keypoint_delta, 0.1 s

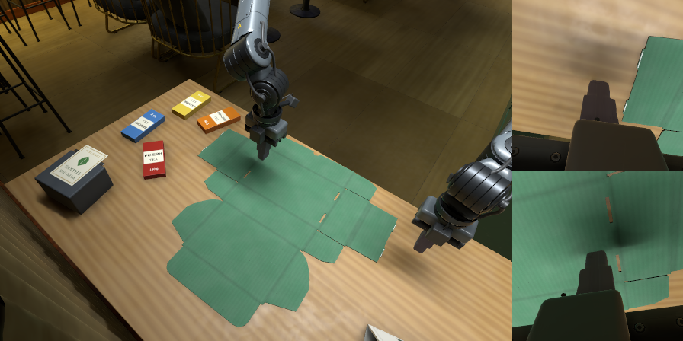R 47 607 570, 0 100 0, -80 0 60, 0. L 390 608 312, 0 100 0, -80 0 60, 0. Base. Camera 678, 3 77 64, 100 -5 0

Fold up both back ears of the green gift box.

R500500500503500498496500503 L499500500 B534453507
